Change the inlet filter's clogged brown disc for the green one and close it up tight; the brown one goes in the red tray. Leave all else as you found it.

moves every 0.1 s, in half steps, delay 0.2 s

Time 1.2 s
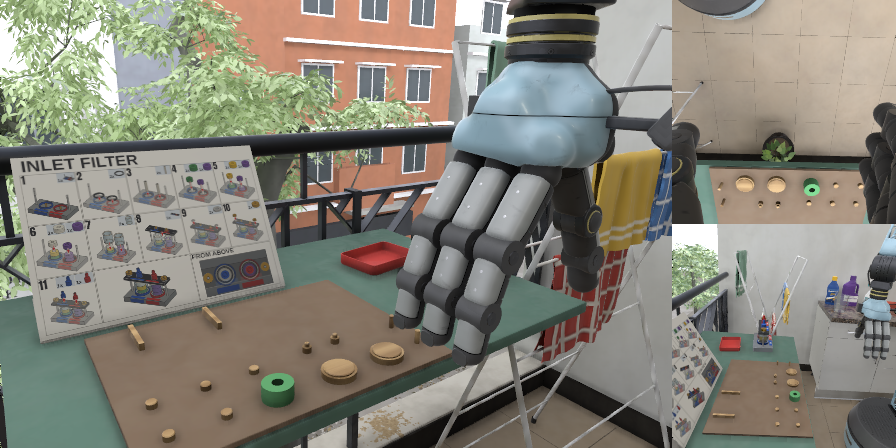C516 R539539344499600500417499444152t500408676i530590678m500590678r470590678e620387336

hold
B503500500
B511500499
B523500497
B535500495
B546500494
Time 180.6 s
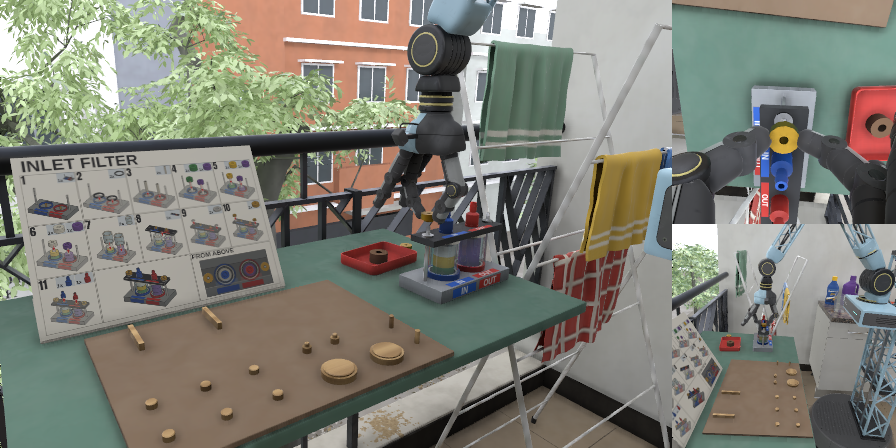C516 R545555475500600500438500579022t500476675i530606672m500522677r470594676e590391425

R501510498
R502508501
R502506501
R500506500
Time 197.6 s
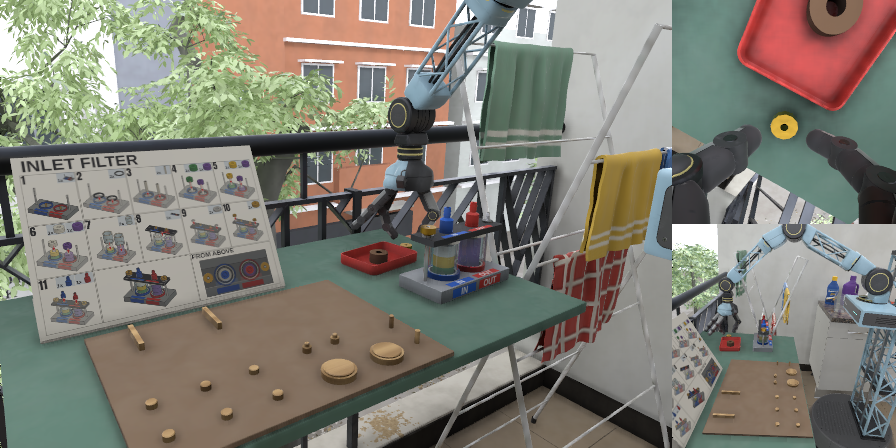C516 R544585541501600499407501537042t500467676i530623658m500532678r470624657e592439470

hold
hold
R501514498
R500528500
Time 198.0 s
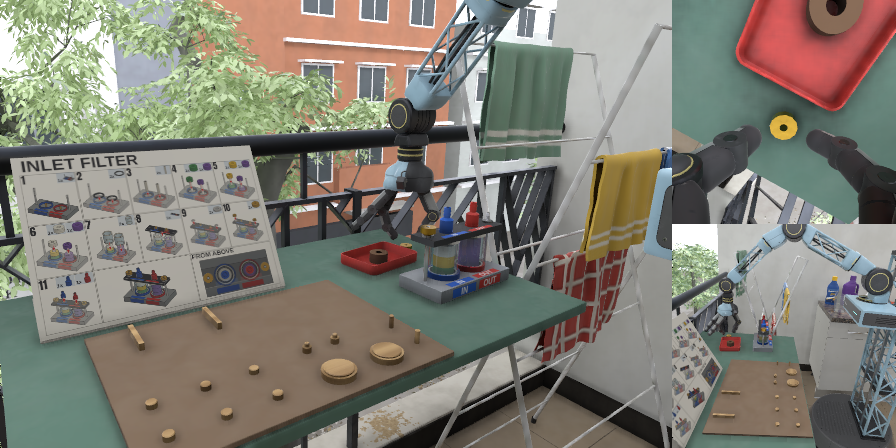C516 R544585541500600500407500538042t500467676i530623658m500532678r470624657e592438470

R500534500
R500524500
R501514498
hold
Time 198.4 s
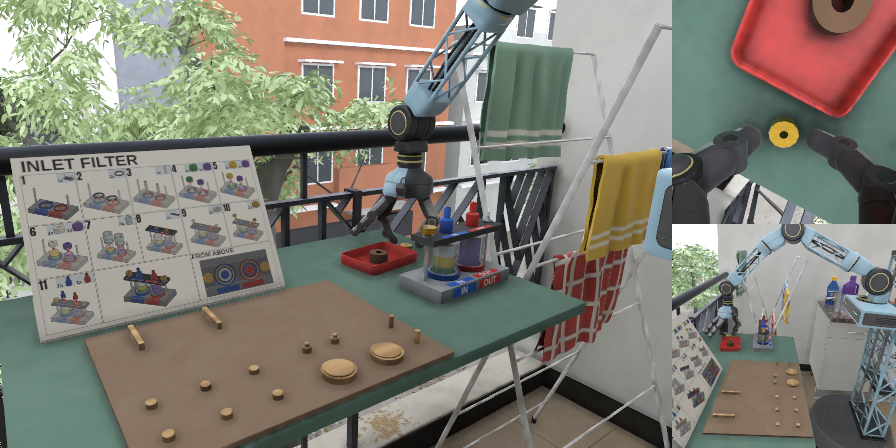C516 R544589541500600500407500538042t500467676i530623658m500532678r470624657e592441471

hold
R502500501
hold
Rt500504500i500502498m500497500
Rt500507500m500493500
Rm500490500
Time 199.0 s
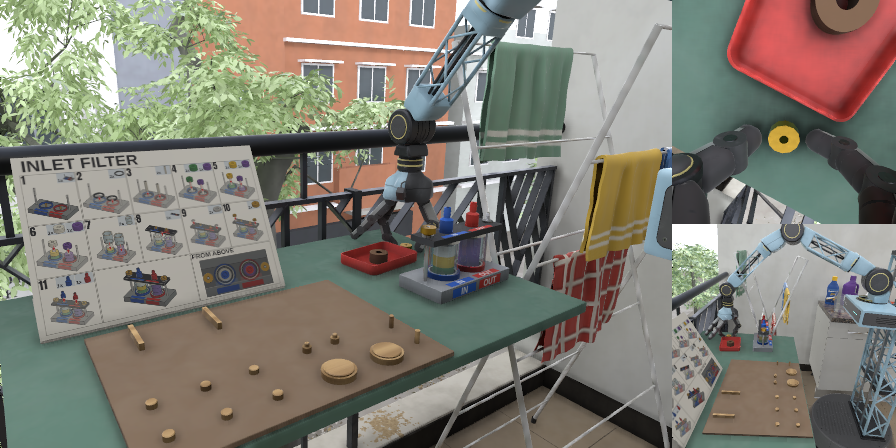C516 R545591541500600500407500538041t500467676i530623658m500531678r470624657e592442472

Rt500505500i500502498m500495500
Rt500505500m500495500
Rt500503499m500496499
Rt500507498i500499500m500489497r500495505
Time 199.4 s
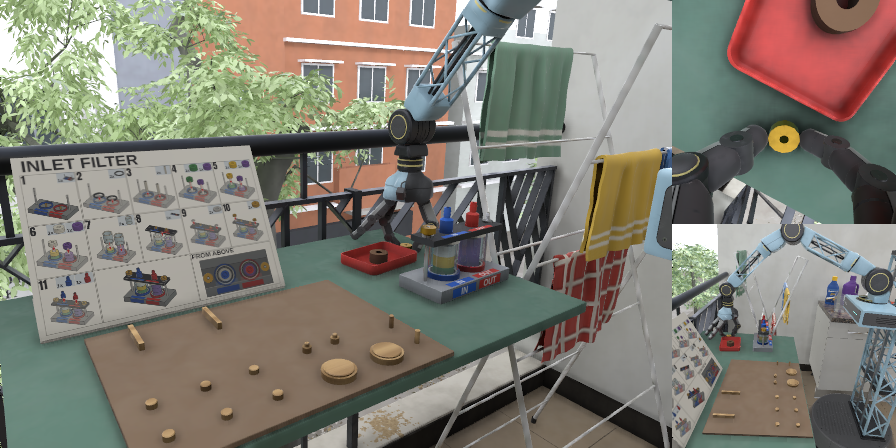C516 R545591541500600500407500538028t500473676i530622659m500524678r470624657e592442472

Rt500511496i500496504m500483494r500493506
R500490500t500511496i500493506m500483494r500493506
R501470498t500512496i500493505m500483494r500492506
R509452490500502500500i500493505r500492506
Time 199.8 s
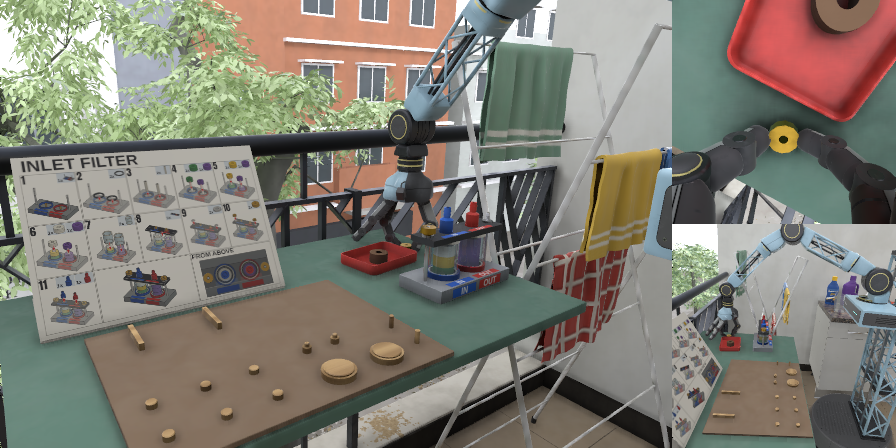C516 R545591541500600500407500538023t500475676i530618663m500522678r470621660e592442472

R521444477500508500500i500493505r500492506
R536440463500512500500i500493505r500492505
R549434450500516500500r500492505
R555428441500518500500i500498501r500493505
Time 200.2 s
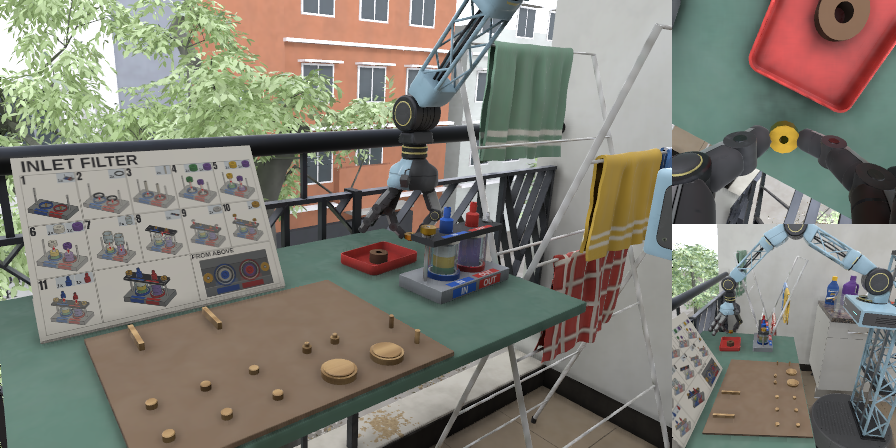C516 R547582538500600500409500541022t500476675i530610669m500522678r470611668e593435469

R558426440498520499500i500501499r500492504
R558428440498520499500r500495502
R558430440498520499500i500498501r500500499
R560432439498520499500i500496502r500497501
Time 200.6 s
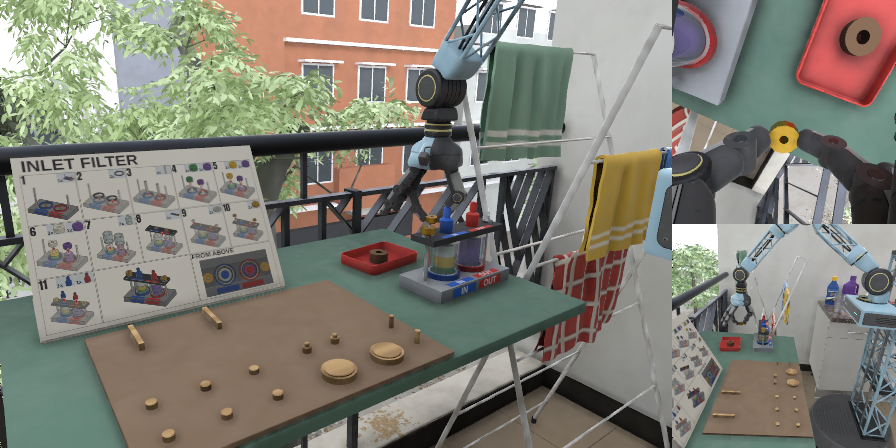C516 R558568527500600501414499552022t500476675i530607671m500522678r470601674e599417460

R558434438498520499500r500495502
R557442442498520499500i500496502
R552450445498518499500i500496502r500496502
R548470452496516499500
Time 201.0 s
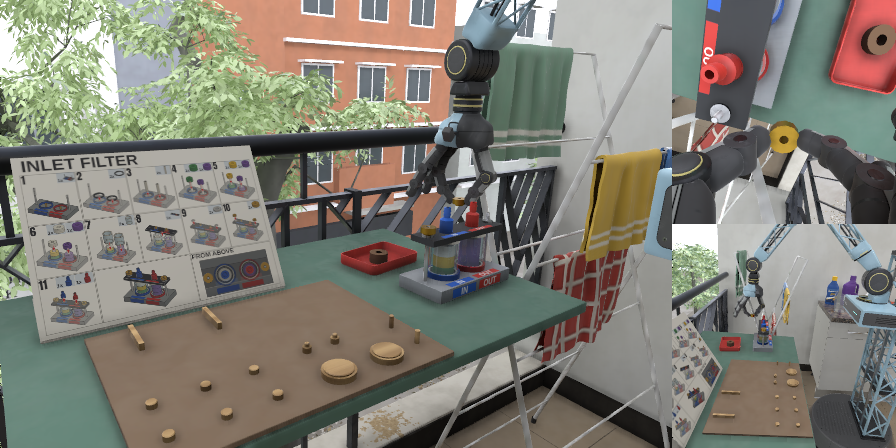C516 R570555515499600501422499563022t500476675i530603673m500522678r470597675e607401448

R542494458496514499500i500496502
R533516468498512499500
R518528480
R507526490i500498501
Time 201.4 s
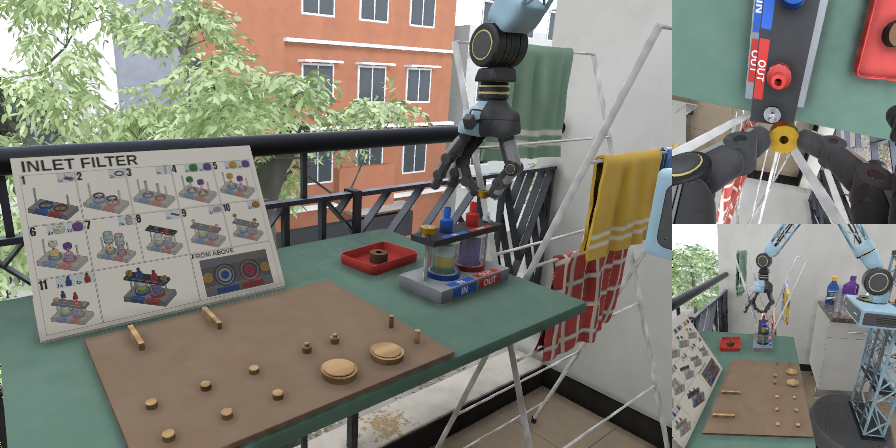C516 R579550505499600500430499571022t500476675i530599675m500522678r470595676e612392439

R501514496499500498500
hold
R500498500
hold
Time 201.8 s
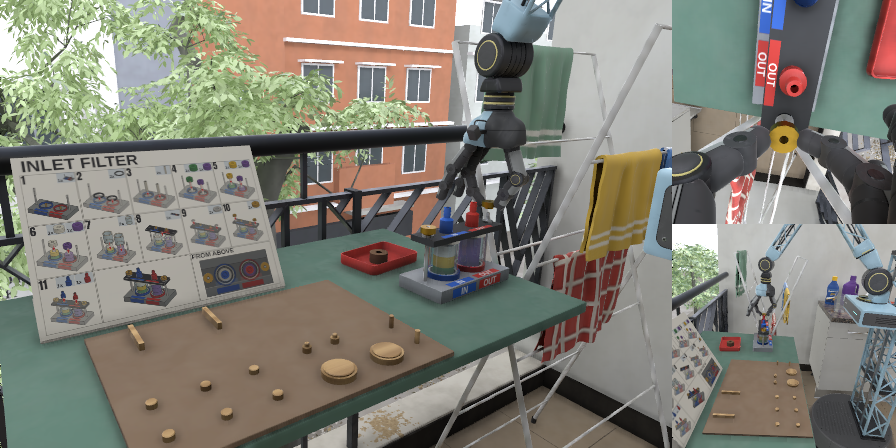C516 R581554503500600500431500573022t500476675i530597676m500522678r470595676e611393440

hold
hold
R500500500
R501506502
R501510502
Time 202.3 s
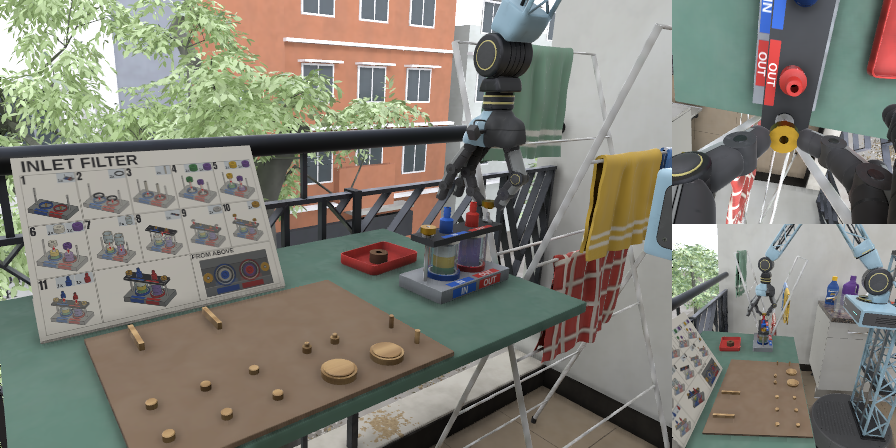C516 R581554503500600500431500573022t500476675i530597676m500522678r470595676e611393440

R501510502
R500508500
R500506500
R500506500
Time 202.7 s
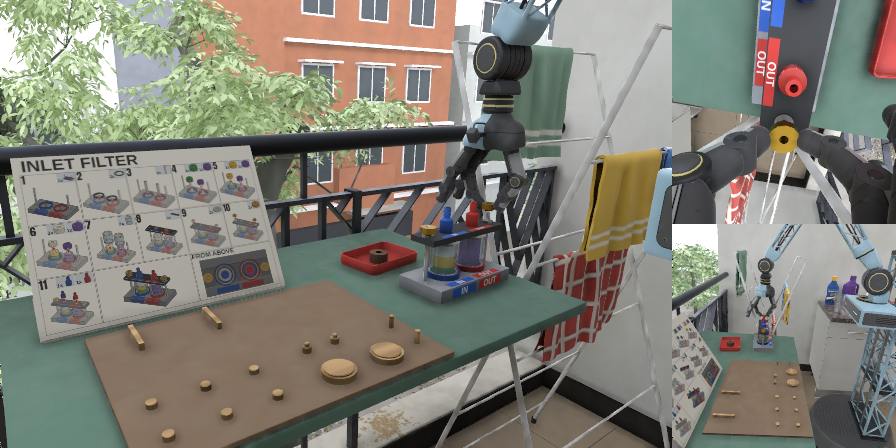C516 R581556504500600500431500573022t500476675i530597676m500522678r470595676e611394441

R500506500
R501510498
R501512498
R500512500
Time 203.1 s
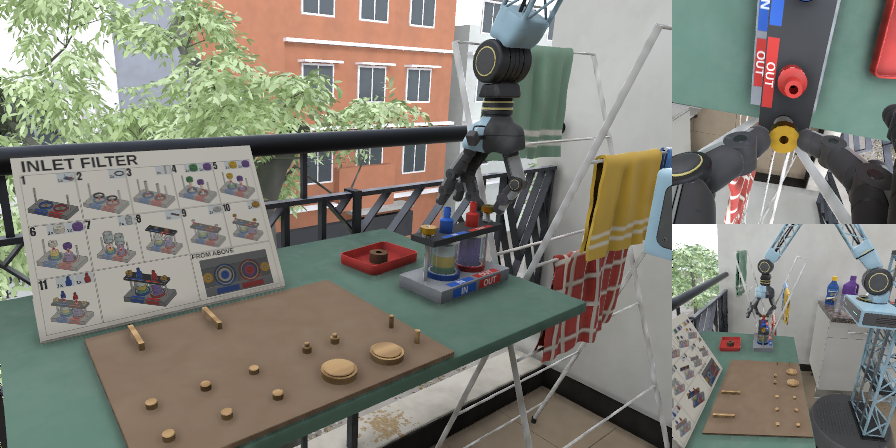C516 R581557504500600500431500573022t500476675i530597676m500522678r470595676e610395442

R500508500
hold
hold
hold
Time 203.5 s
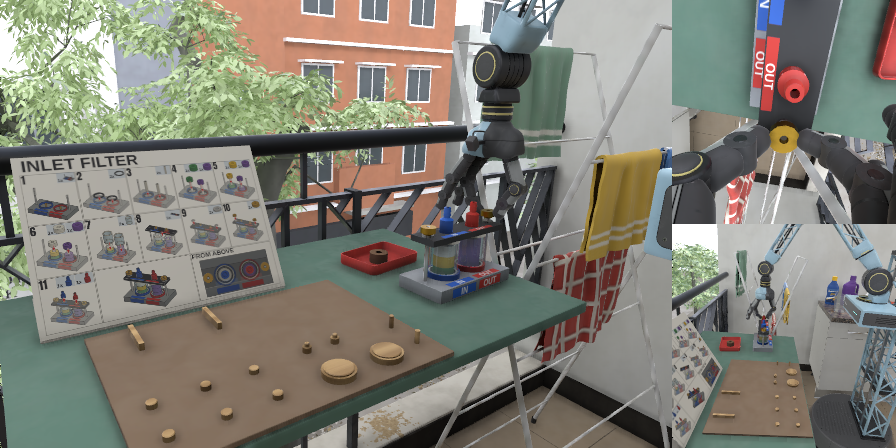C516 R581560504500600500431500573022t500476675i530597676m500522678r470595676e610396443

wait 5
Rt500506498m500489496
Rt500501500m500498500
Rt500499500m500501500
R500500500
Rt500499500m500501500
hold
Rt500496500m500504500
hold
Rm500503500
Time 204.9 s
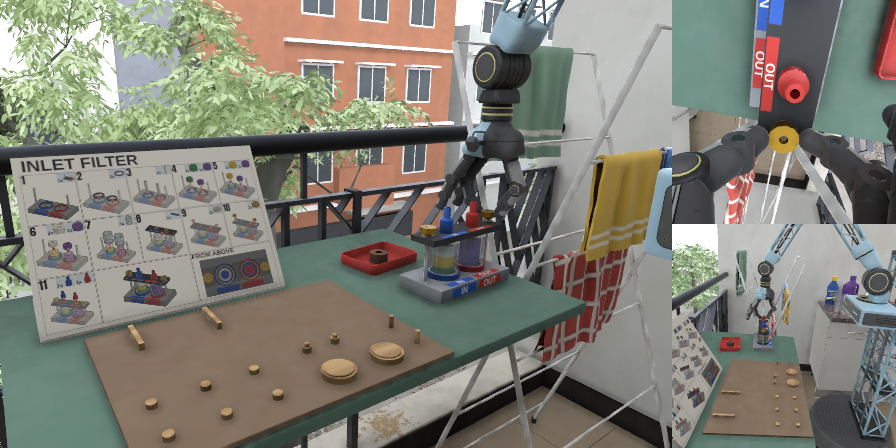C516 R581560504500600500431500573027t500474676i530597676m500524678r470595676e610396443

Ri500513492r500515492
R495500494i500520488m500501500r500519489
R482502482i500520487r500523485
R480502469i500515489r500516489
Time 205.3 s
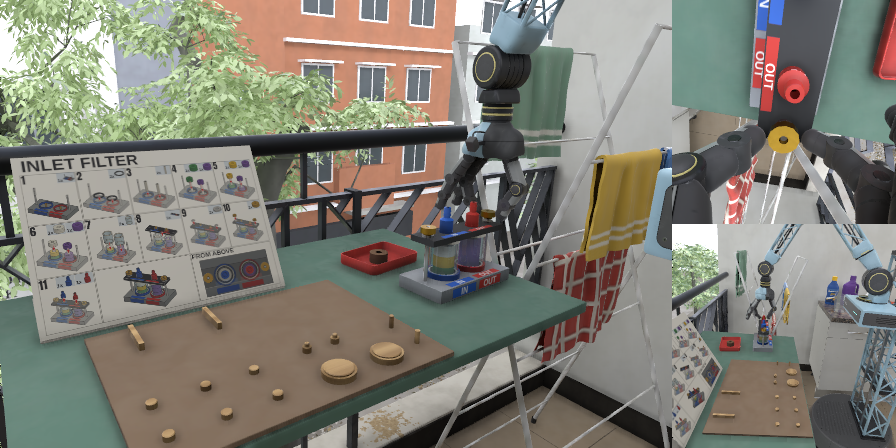C516 R581560504500600500431500573033t500470676i530599675m500527678r470597675e610396443

R499500460r500511491
R525500472i500504497r500506495
R532500505r500503497
R532502533i500505496r500503498
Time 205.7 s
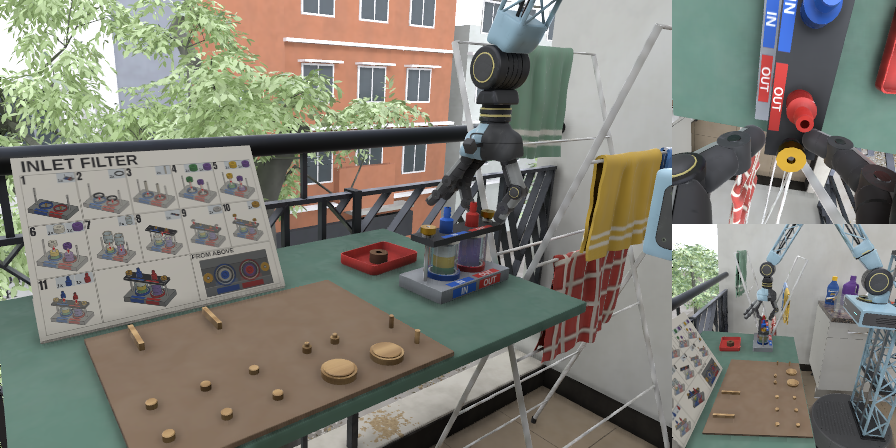C516 R579560497501600500431500573034t500470676i530617663m500528678r470621660e608395441

R545502539500502500500i500505495m500495499
R539502537m500491498
R493500552i500504496m500488498
R450500554i500503497m500489498
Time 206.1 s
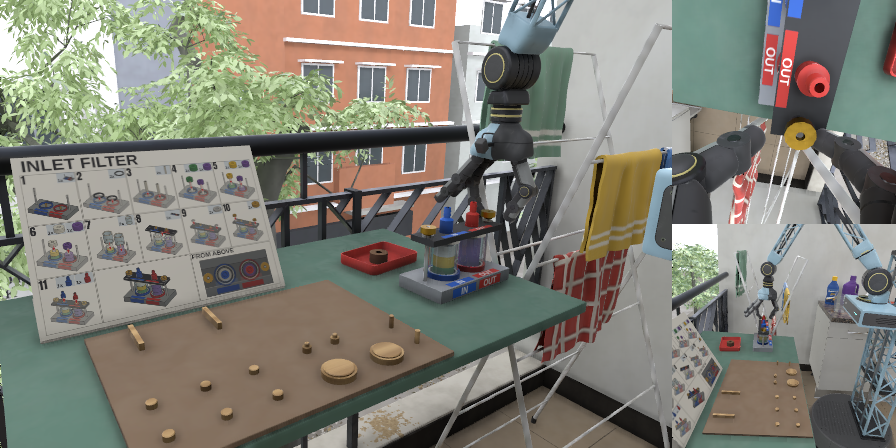C516 R586560503500600500431500573043t500470676i530621660m500536680r470625657e612395442

R447502517i500503497m500498500
R464500474i500503497m500502500
R455498463i500503497
R458500465t500507499i500503497
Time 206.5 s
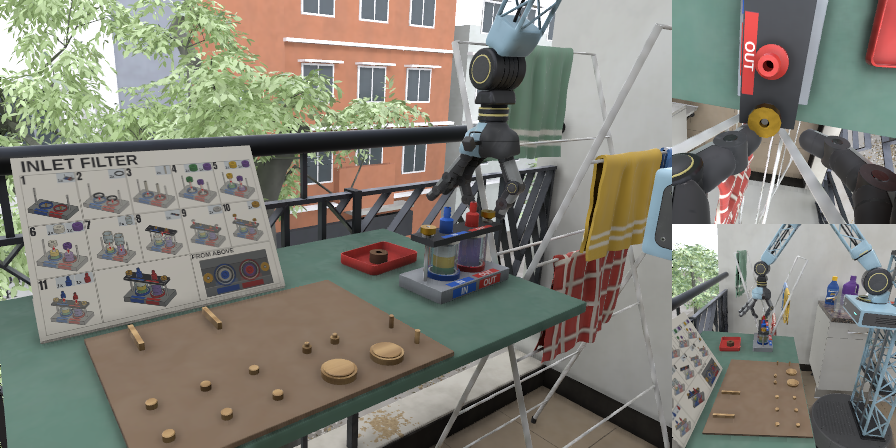C516 R581560509501600499431501573036t500466677i530619662m500525678r470625657e610399446

R501502448t500510498i500503497
R548500445t500511498i500503497
R553498483t500504499
R539500524t500499500i500505496
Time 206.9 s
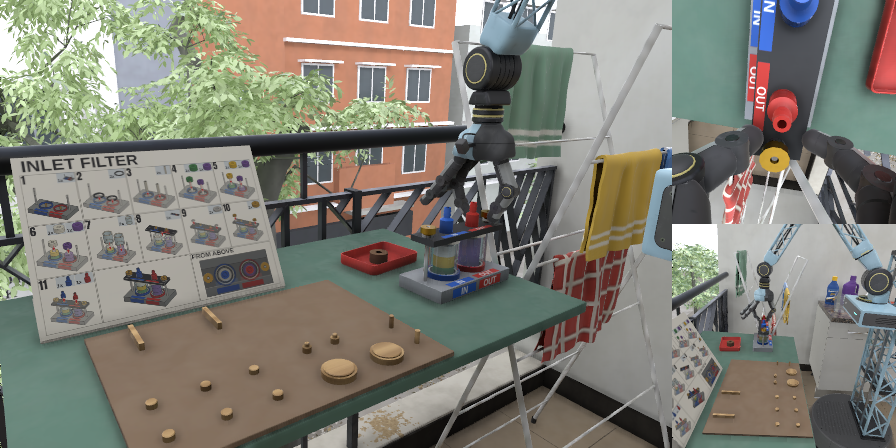C516 R578561499501600500431500573035t500470676i530616664m500527678r470625657e607396442

R545502539i500506495
R540502535m500492499
R495500553i500505496m500489498
R450502554i500505496m500490498
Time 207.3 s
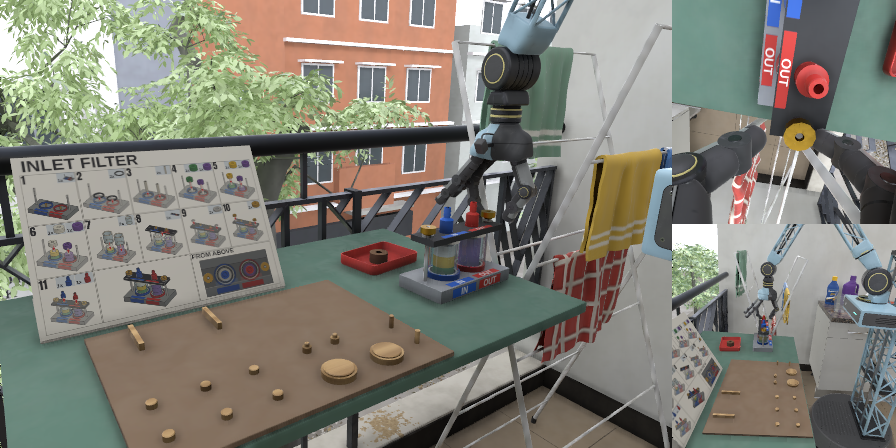C516 R586560503500600500431500573042t500471675i530618663m500536679r470625657e612395442

R447502517m500498499
R464500474i500504496m500501500
R453498463i500503497m500503501
R458500465t500506499m500502501
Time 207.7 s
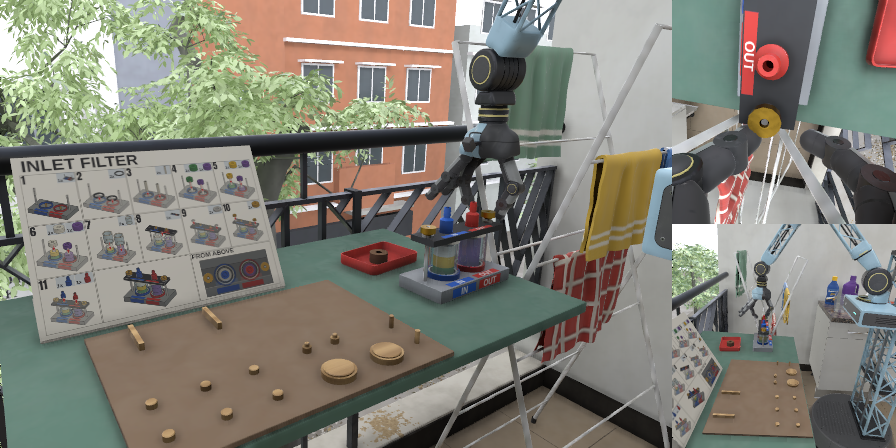C516 R581561509501600499431501573037t500466676i530622659m500525677r470625657e610399446

R503500449t500510499
R550498446t500511498
R553498483t500504499
R539500524t500500499
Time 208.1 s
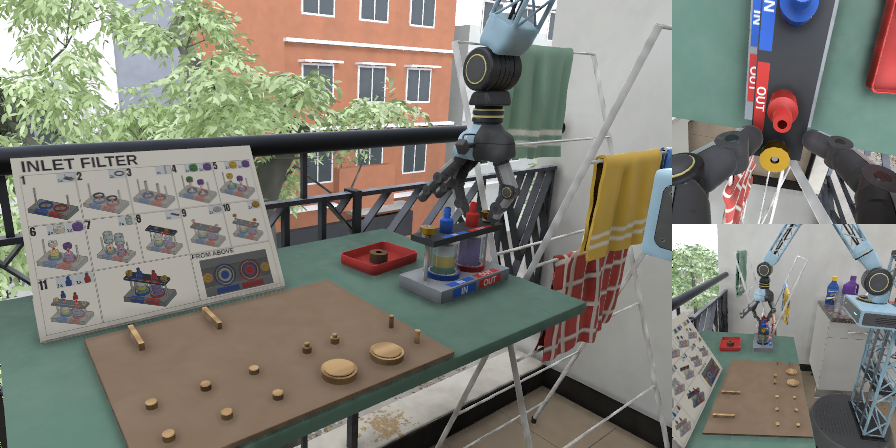C516 R576561501500600500431500573037t500468676i530625657m500528678r470625657e607396442

R543504538t500498500
R540502535m500492498
R495500553m500489498
R450500554m500489497
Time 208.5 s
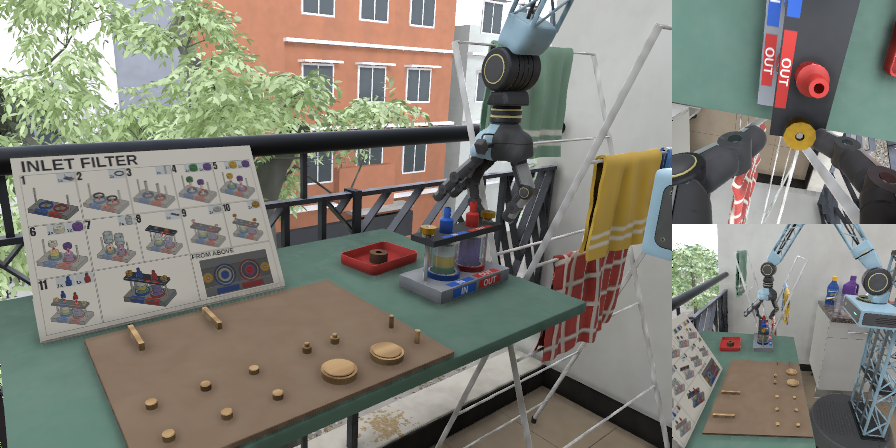C516 R586561503500600500431500573041t500471675i530625657m500536680r470625657e612395443

R445502517m500498499
R462500474m500501500
R453498461m500503501
R458500465t500507499
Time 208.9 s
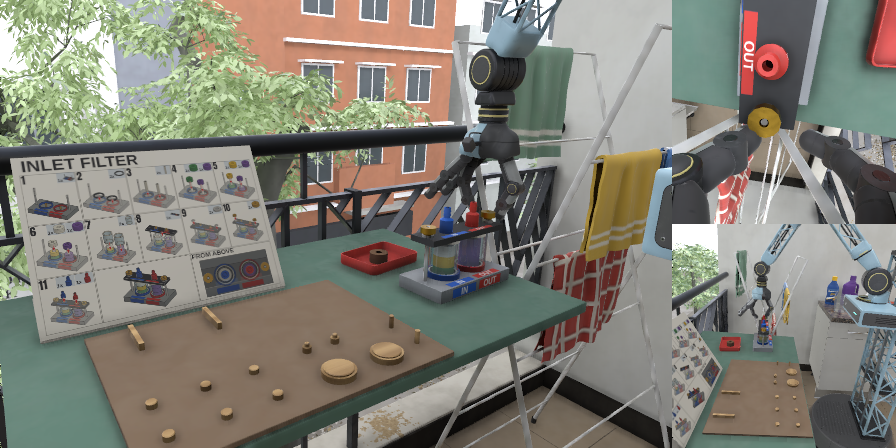C516 R581561509501600499431501573036t500466676i530625657m500525677r470625657e610399446

R503500449t500510499
R549498448t500510498
R555498483t500504499
R539500524t500499500
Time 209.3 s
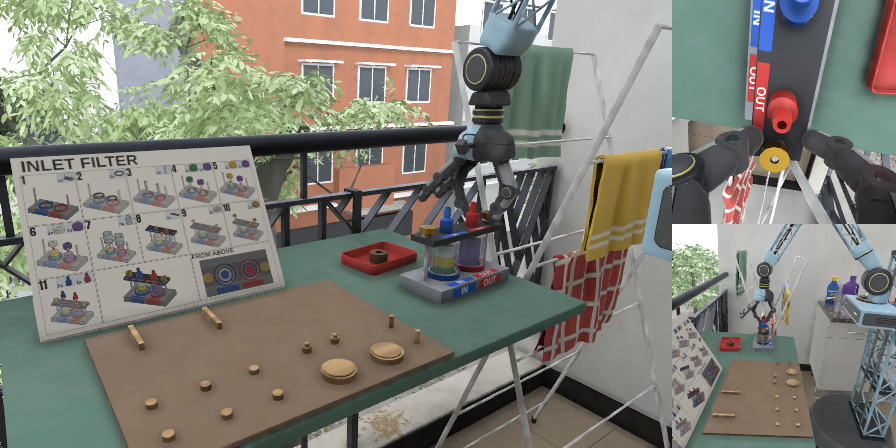C516 R578561499501600500431500573035t500470676i530625657m500527678r470625657e607396442

R543504536
R544502528m500492499
R514500529m500489498
R482500532m500489497
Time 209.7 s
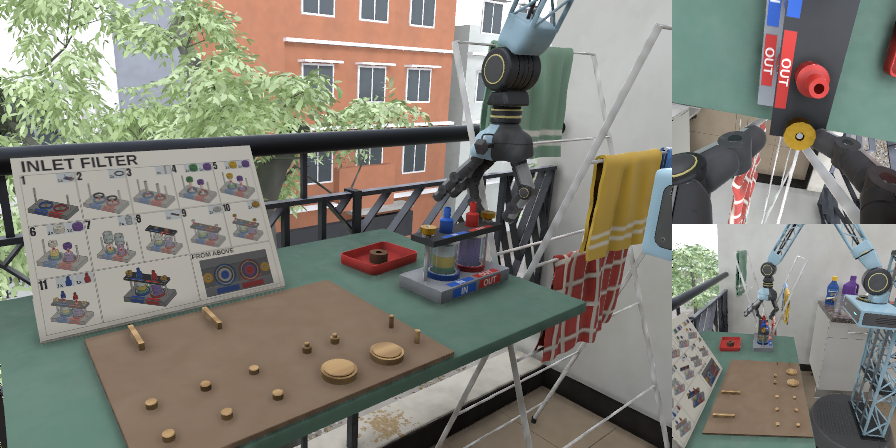C516 R586561502500600500431500573042t500471676i530625657m500536679r470625657e612395443

R479502523m500496499
Rm500501500
hold
Rm500502501
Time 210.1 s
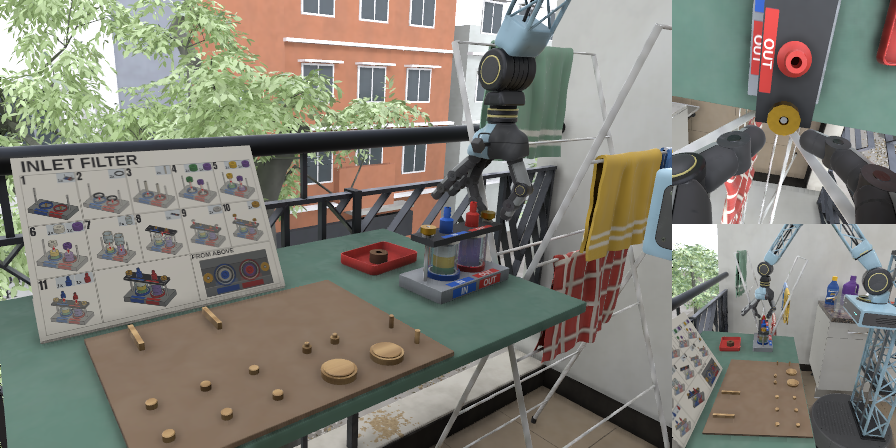C516 R585561507500600500431500573032t500470676i530625657m500525677r470625657e612397445

hold
hold
R485500516
R469500528
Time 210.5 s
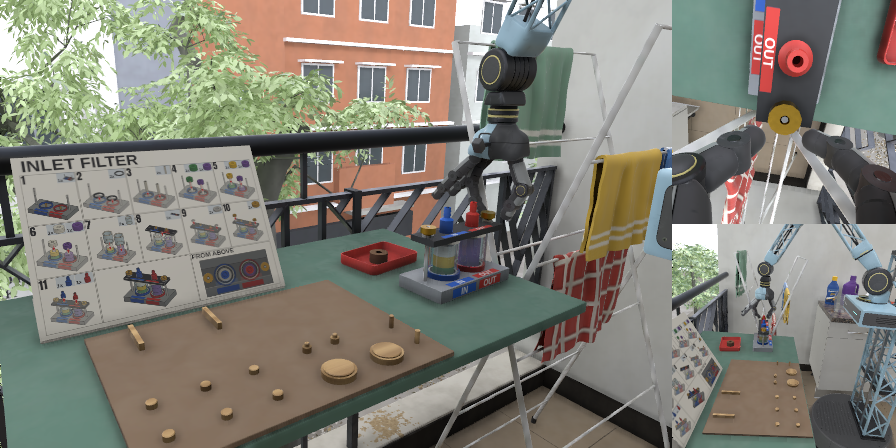C516 R585561507500600500432500573034t500470676i530625657m500528678r470625657e612397445

R465500506
R471500472
R460498459
R450500464t500506499
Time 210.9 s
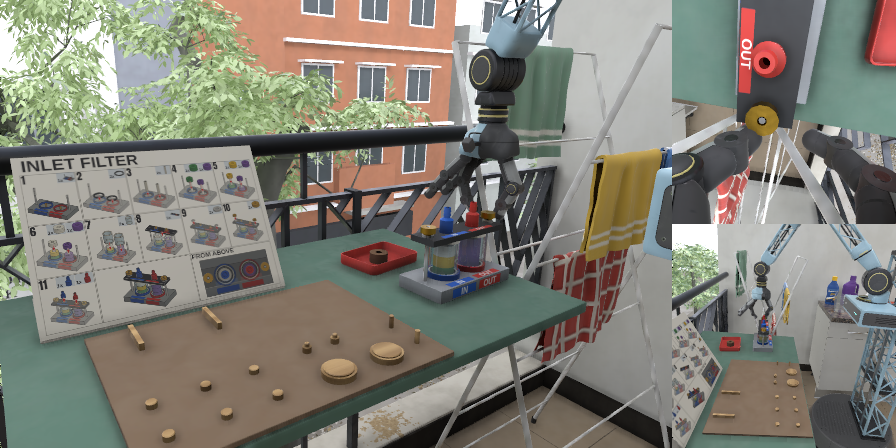C516 R581561510501600500432500573038t500466677i530625657m500528678r470625657e610399447

R489500455t500509498
R540500443t500511498
R557498469t500506499
R542498515t500501500
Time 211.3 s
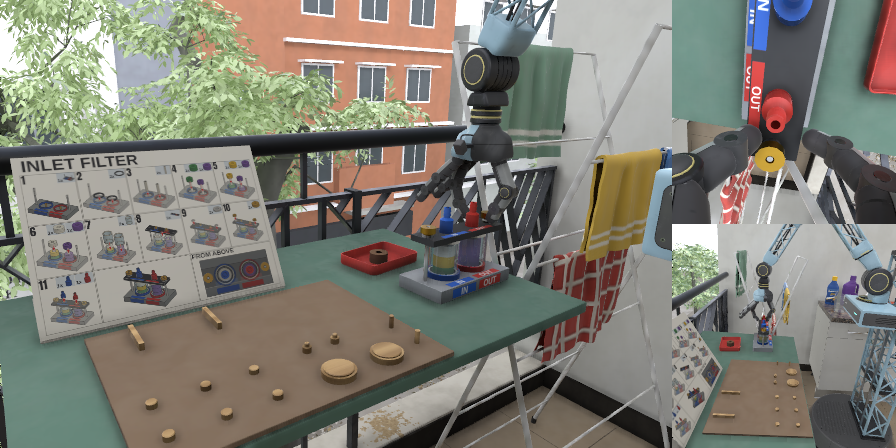C516 R575561502500600500431500573038t500467676i530625657m500528678r470625657e606397443

R539502537t500498500
R546502535m500492498
R510500545m500490497
R459500559m500488497
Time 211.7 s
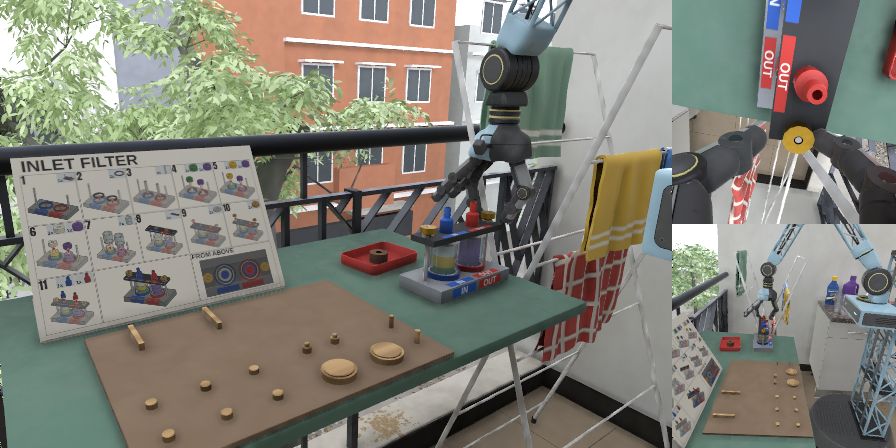C516 R585561502500600500431500572042t500471676i530625657m500536680r470625657e611395442

R442502533m500496499
R458502485m500501500
R459498463t500503500m500503501
R450500464t500506499
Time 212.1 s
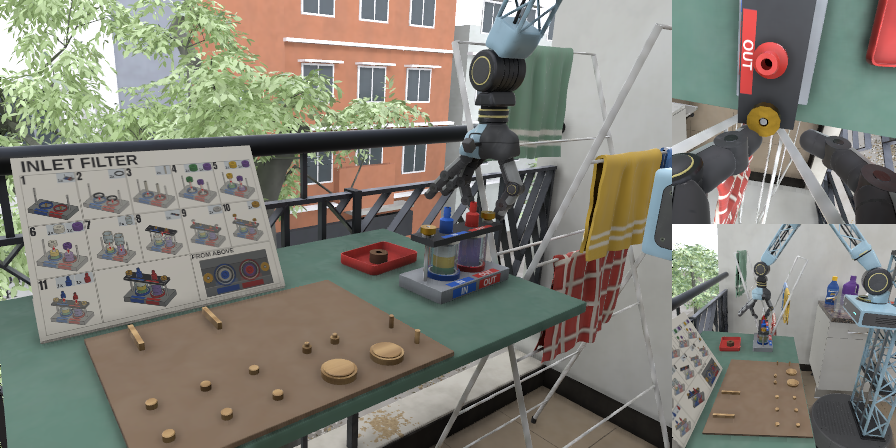C516 R581561510501600500432501573036t500466676i530625657m500525677r470625657e610399447

R487500454t500509499
R539500441t500511498
R558498467t500506499
R542498515t500501500
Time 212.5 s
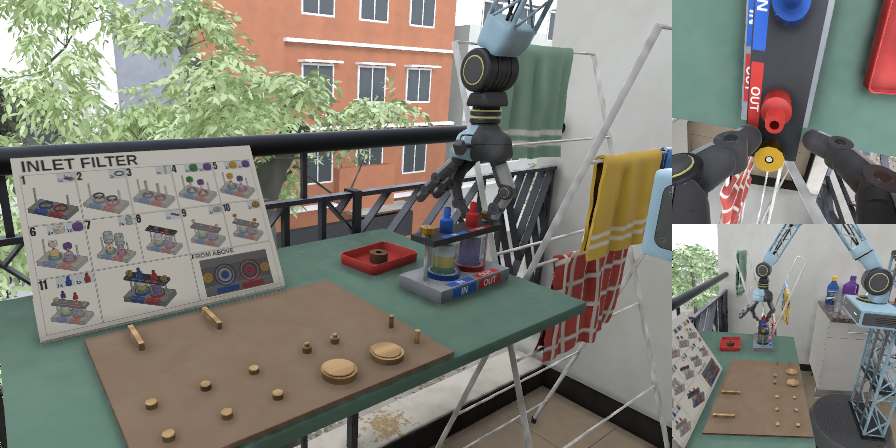C516 R576561501501600500431500573036t500468676i530625657m500528678r470625657e606397443

R540502539t500499500m500496499
R548502535t500498500m500492498
R511500545m500490498
R457500558m500488498
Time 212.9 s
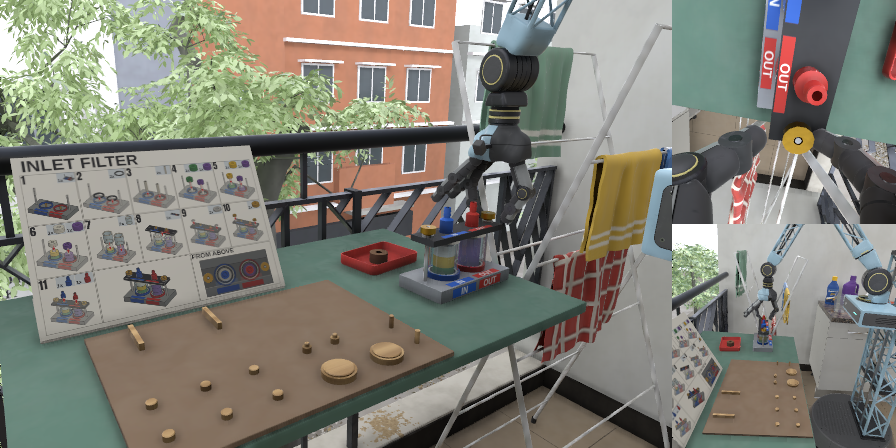C516 R585561502500600500431500572041t500471676i530625657m500536679r470625657e611395443

R440502532m500496499
R458502485m500501500
R459498463
R452500465t500506499m500502501
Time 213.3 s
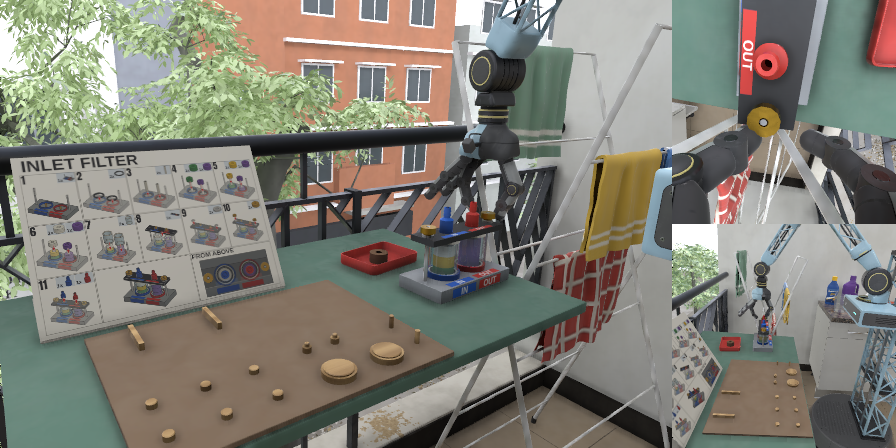C516 R581561510501600499431501573036t500466676i530625657m500525677r470625657e610399447

R487500454t500509499
R539500441t500511498
R557498469t500506499
R543498515t500501500
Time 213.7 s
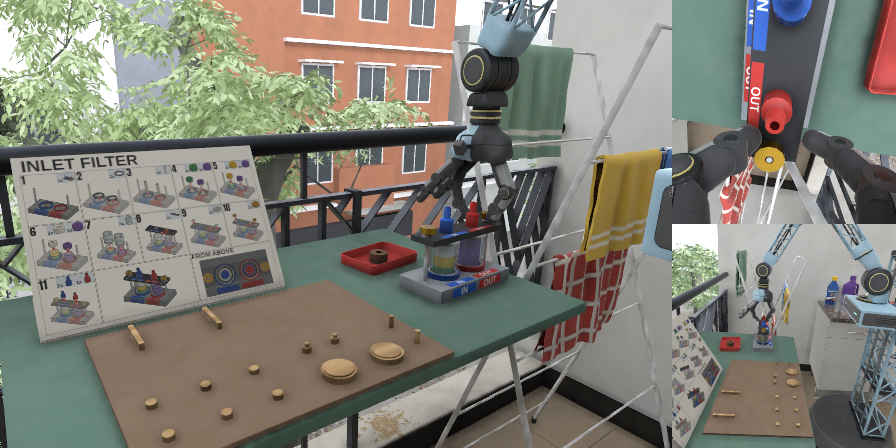C516 R576561500501600500431500573036t500468676i530625657m500528678r470625657e606397443

R540502539t500499500
R548502535t500498500m500493498
R511500547m500490497
R459500559m500489497
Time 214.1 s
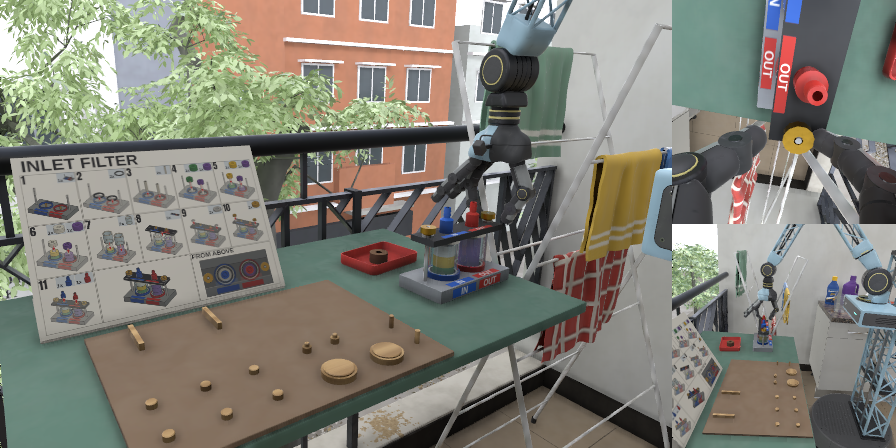C516 R584561501500600500431500572041t500472676i530625657m500535680r470625657e611395443

R441502530m500496499
R459502483m500500501
R459498463t500503500m500502501
R449500468
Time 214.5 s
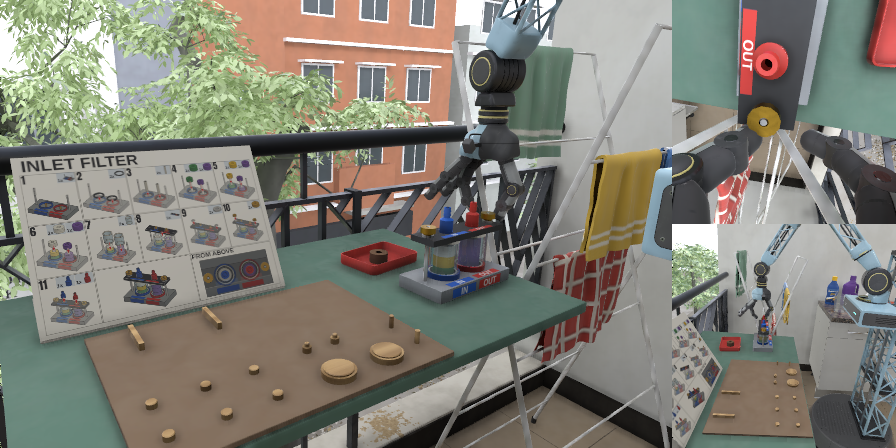C516 R581561510501600499431501573037t500466676i530625657m500526677r470625657e610399447

R471500472t500509499
R509500469t500511498
R524498476t500509498
R514500488t500502499
